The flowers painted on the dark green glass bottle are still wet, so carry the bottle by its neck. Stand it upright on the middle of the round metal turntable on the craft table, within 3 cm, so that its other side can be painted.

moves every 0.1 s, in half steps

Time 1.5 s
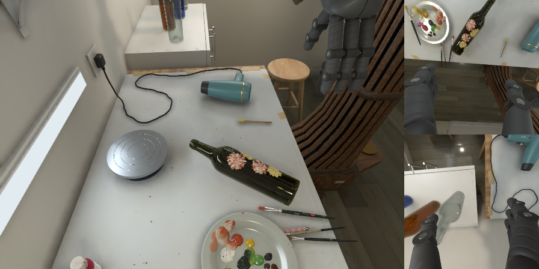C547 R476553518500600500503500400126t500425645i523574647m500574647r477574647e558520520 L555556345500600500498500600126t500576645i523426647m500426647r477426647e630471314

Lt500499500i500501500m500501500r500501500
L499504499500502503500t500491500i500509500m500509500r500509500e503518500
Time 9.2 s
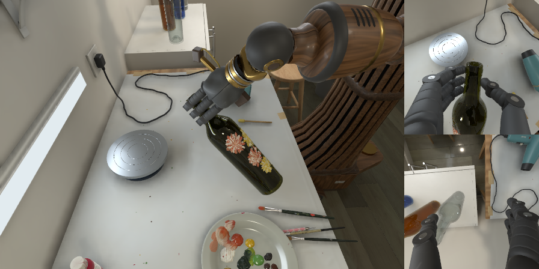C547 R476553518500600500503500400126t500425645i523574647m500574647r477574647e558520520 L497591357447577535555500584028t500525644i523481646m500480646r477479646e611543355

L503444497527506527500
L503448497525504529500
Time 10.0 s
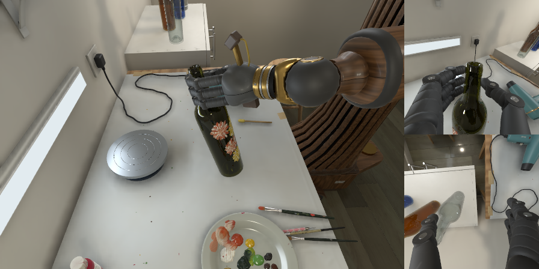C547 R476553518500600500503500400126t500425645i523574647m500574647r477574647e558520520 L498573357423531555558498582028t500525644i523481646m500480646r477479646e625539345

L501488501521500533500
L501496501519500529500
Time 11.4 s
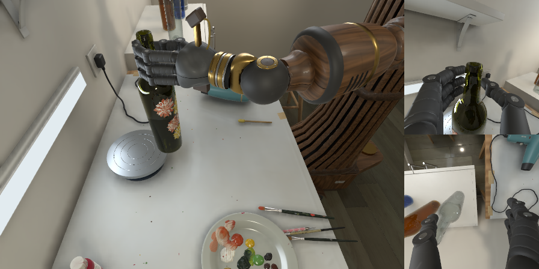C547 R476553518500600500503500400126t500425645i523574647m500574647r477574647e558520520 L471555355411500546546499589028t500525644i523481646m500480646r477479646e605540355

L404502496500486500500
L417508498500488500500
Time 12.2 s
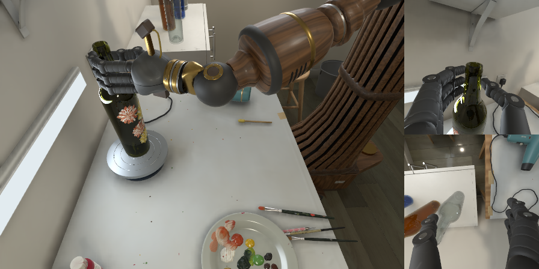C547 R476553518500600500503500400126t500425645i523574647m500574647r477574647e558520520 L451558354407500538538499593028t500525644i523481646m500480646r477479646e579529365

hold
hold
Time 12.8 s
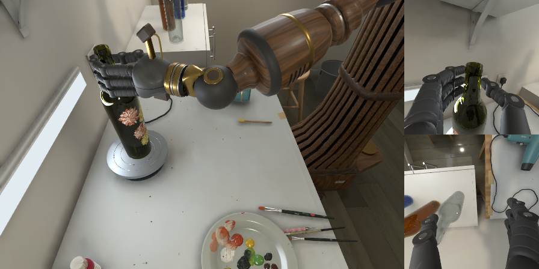C547 R476553518500600500503500400126t500425645i523574647m500574647r477574647e558520520 L451560354407500538538499593028t500525644i523481646m500480646r477479646e578528366

L501508501t500479493i500512496r500513496
L501506501
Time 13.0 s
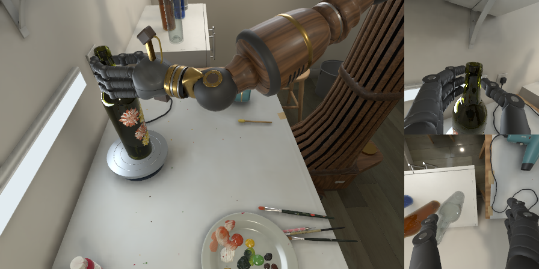C547 R476553518500600500503500400126t500425645i523574647m500574647r477574647e558520520 L451561354407499538538499593028t500525644i523481646m500480646r477479646e577527366

L503512500
L501516499499500499500
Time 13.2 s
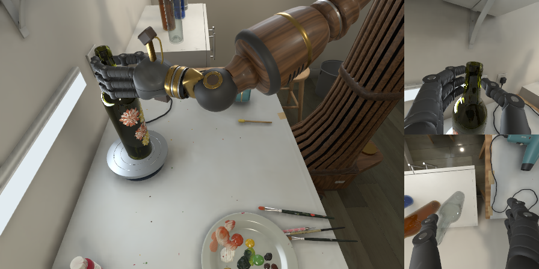C547 R476553518500600500503500400126t500425645i523574647m500574647r477574647e558520520 L452561354408499538538499593028t500526644i523481646m500480646r477479646e575525366

L501496499
hold
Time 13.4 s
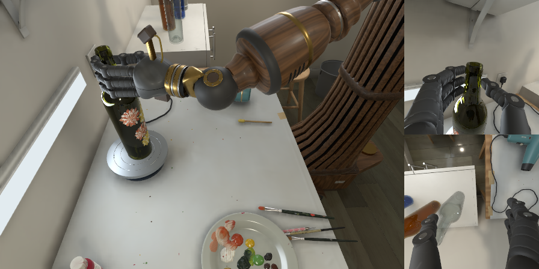C547 R476553518500600500503500400126t500425645i523574647m500574647r477574647e558520520 L452561354407500538538500593028t500526645i523482646m500480646r477479646e576526366

hold
L500498500501500501500
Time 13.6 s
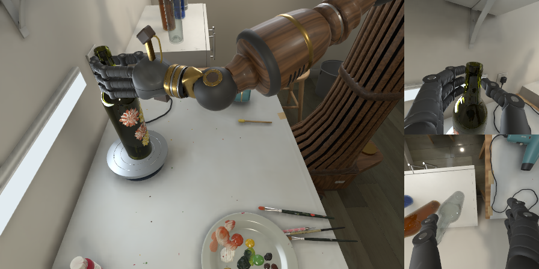C547 R476553517500600500503500400126t500425645i523574647m500574647r477574647e558520520 L451561354407500538538499593028t500526645i523481646m500480646r477479646e577527366

hold
hold
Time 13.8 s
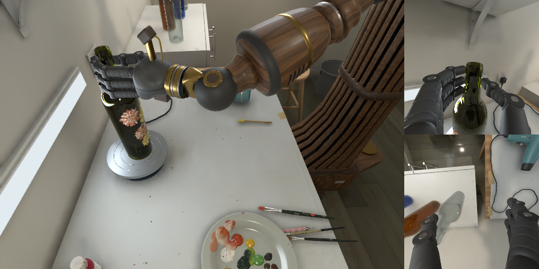C547 R476553518500600500503500400126t500425645i523574647m500574647r477574647e558520520 L452561354407500538538499593028t500526645i523482646m500480646r477479646e576527366

L504500499t500489497i500506498m500506499r500506498
L506500497t500501500i500500501m500501500r500501500
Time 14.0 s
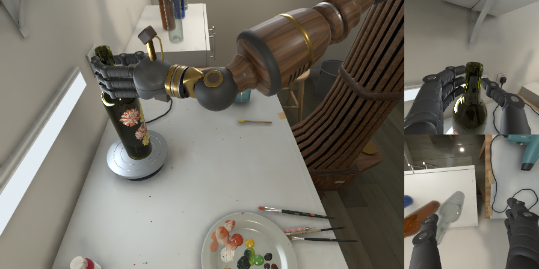C547 R476553518500600500503500400126t500425645i523574647m500574647r477574647e558520520 L452561354407500538538499593029t500526645i523481646m500480646r477479646e577527366

L509498494t500501500i500498500m500498500r500499500
L511498494t500502500i500497500m500497500r500497500
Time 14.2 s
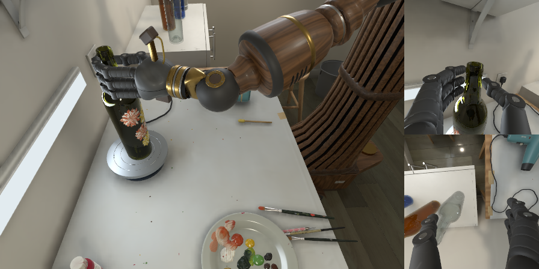C547 R476553518500600500503500400126t500425645i523574647m500574647r477574647e558520520 L453561354407500538538499593032t500528645i523480647m500479646r477478646e578528366

L514498495t500503500i500496500m500496500r500496500
L521500493t500508500i500488500m500490500r500490500
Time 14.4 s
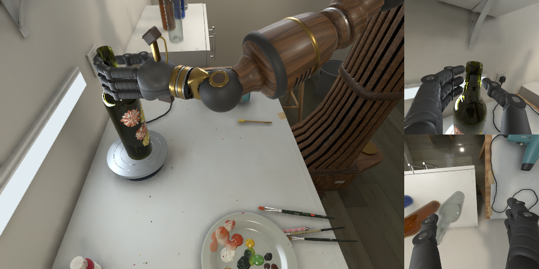C547 R476553518500600500503500400126t500425645i523574647m500574647r477574647e558520520 L454561353407500538538499593035t500529645i523478647m500477646r477476646e580530365

L536498485t500517500i500481500m500483500r500483500
L553494477t500518500i500479500m500480500r500481500
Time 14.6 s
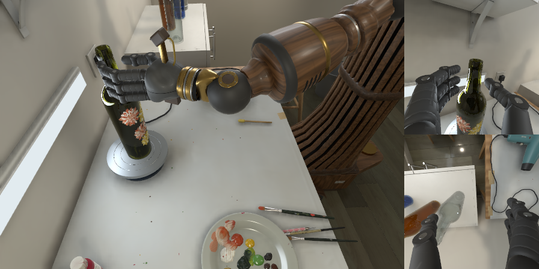C547 R476553518500600500503500400126t500425645i523574647m500574647r477574647e558520520 L459561351407500538538499593052t500537645i523467647m500467646r477466647e585533363

L568488473500500500500t500512500
L572482471m500491500r500492500
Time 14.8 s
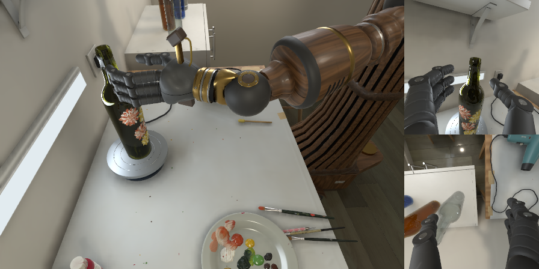C547 R476553518500600500503500400126t500425645i523574647m500574647r477574647e558520520 L467559348407500538538499593070t500545645i523458647m500458646r477457647e595537359

L565480475
L551482481
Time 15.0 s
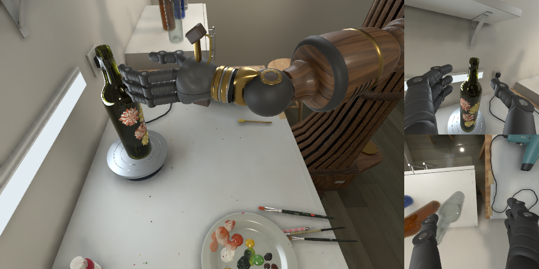C547 R476553518500600500503500400126t500425645i523574647m500574647r477574647e558520520 L473557345407500538538499593072t500546645i523456647m500456647r477456647e604539354

L533488488t500501500i500499500r500499500
L518492493
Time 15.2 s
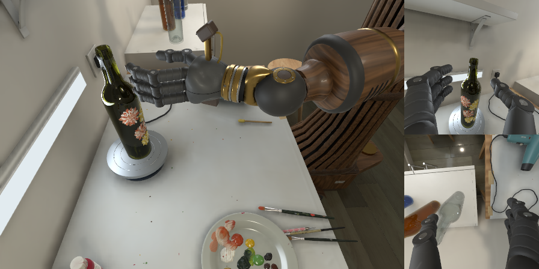C547 R476553518500600500503500400126t500425645i523574647m500574647r477574647e558520520 L476556344407500538538499593073t500546645i523456647m500456647r477456647e609539352

L509496497
hold
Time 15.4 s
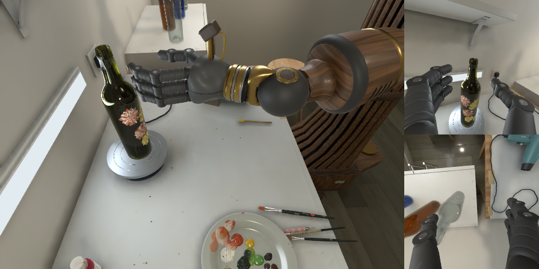C547 R476553518500600500503500400126t500425645i523574647m500574647r477574647e558520520 L477556344407500538538499593073t500546645i523456647m500456647r477455647e610539351

hold
hold
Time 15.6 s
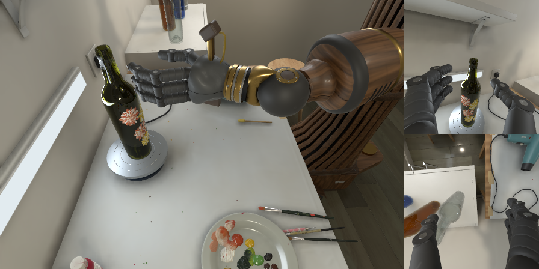C547 R476553518500600500503500400126t500425645i523574647m500574647r477574647e558520520 L477556344407500538538499593073t500546645i523456647m500456647r477455647e610539351

hold
hold
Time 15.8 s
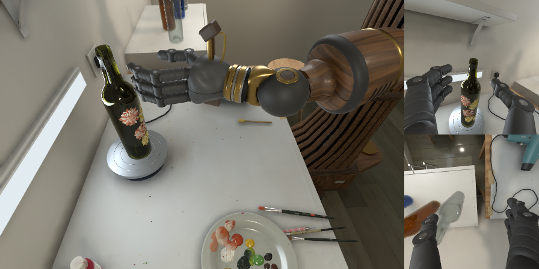C547 R476553518500600500503500400126t500425645i523574647m500574647r477574647e558520520 L477556344407500538538499593073t500546645i523456647m500456647r477455647e610539351

hold
hold
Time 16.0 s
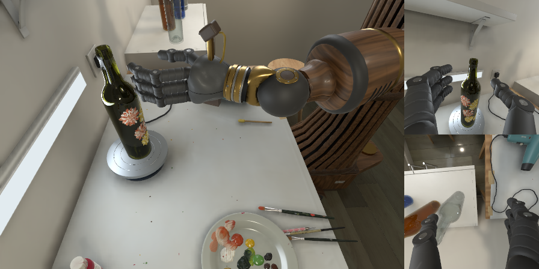C547 R476553518500600500503500400126t500425645i523574647m500574647r477574647e558520520 L477556344407500538538499593073t500546645i523456647m500456647r477455647e610539351

done
